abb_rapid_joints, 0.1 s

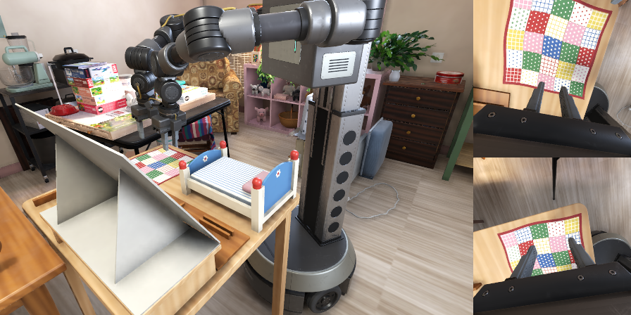R joints 89 16 -112 73 -72 -2 28, 608 -211 106, 7 -12 -99, -87 -49 0, 62. L joints 88 -5 -111 73 -60 1 110, 547 -51 106, 9 -15 -98, -87 -50 0, 30. Torso joints 724. Base. Camera 610 848 491, -29 -84 -46, -94 34 -3
T_ROB_R: MoveAbsJ [88.9,16.3,-111.7,72.6,-72.3,-1.8,28.0], vmax, fine, tool0;
T_ROB_R: g_MoveTo 62.1;
T_ROB_L: MoveAbsJ [88.4,-5.1,-111.4,73.0,-59.8,1.1,109.6], vmax, fine, tool0;
T_ROB_L: g_MoveTo 30.2;
Set_torso [723.6];
Set_base [0.0,0.0,0.0];

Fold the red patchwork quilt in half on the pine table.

T_ROB_R: MoveAbsJ [87.4,14.5,-112.8,67.5,-70.6,-1.0,24.7], vmax, fine, tool0;
T_ROB_R: g_MoveTo 30.2;
T_ROB_L: MoveAbsJ [85.9,-5.2,-112.7,70.6,-58.1,0.4,107.5], vmax, fine, tool0;
